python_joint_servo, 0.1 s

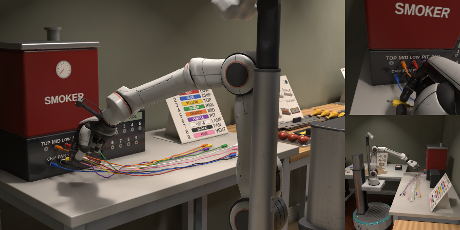R joints -11 1 111 -23 23 55, 692 142 91, 29 40 -87, 89 -46 8, 0, tips 25 52 154, 26 78 156, 9 64 89, -14 61 79, -32 60 72. Torso joints 349. Base. Camera -614 939 522, 71 -68 -18, -69 -72 0
arm.servo_j([-0.189, 0.015, 1.932, -0.398, 0.400, 0.957])
arm.gripper.move(0.000)
arm.move_thumb(0.025, 0.052, 0.154)
arm.move_index(0.026, 0.078, 0.156)
arm.move_middle(0.009, 0.064, 0.089)
arm.move_ring(-0.014, 0.061, 0.079)
arm.move_little(-0.032, 0.060, 0.072)
torso.move(0.349)
base.move(0.000, 0.000, 0.000)

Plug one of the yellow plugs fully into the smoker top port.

arm.servo_j([-0.250, 0.028, 1.918, -0.758, 0.481, 1.339])
arm.move_thumb(0.026, 0.060, 0.150)
arm.move_index(0.027, 0.071, 0.152)
arm.move_ring(-0.015, 0.061, 0.080)
arm.move_little(-0.031, 0.060, 0.072)
